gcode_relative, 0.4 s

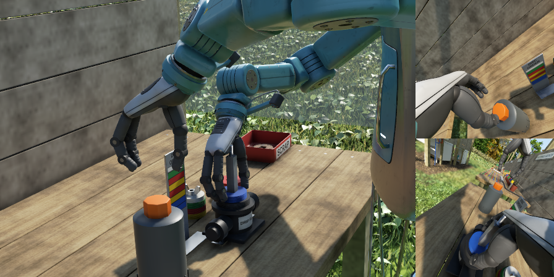R 410 3 87, -19 14 -97, 50 87 2, 59, tips 15 10 125, 21 84 126, 4 84 125. L 493 232 224, 0 0 -100, -99 14 0, 52, tips 15 -13 124, 21 -80 126, 4 -80 125. Base. Camera 264 1024 509, 17 -94 -30, -98 -17 -5

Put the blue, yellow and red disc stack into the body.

T1 G91 G1 X-0.1 Y-0.1 Z72.7 A0.0 B0.0 C0.0 S69.4
T1 M100 (thumb) 0.0 -2.6 0.0
T1 M100 (index) 0.2 2.6 0.0
T1 M100 (middle) 0.0 2.5 0.0
T2 G91 G1 X0.0 Y0.0 Z0.0 A0.0 B0.0 C0.0 S52.0
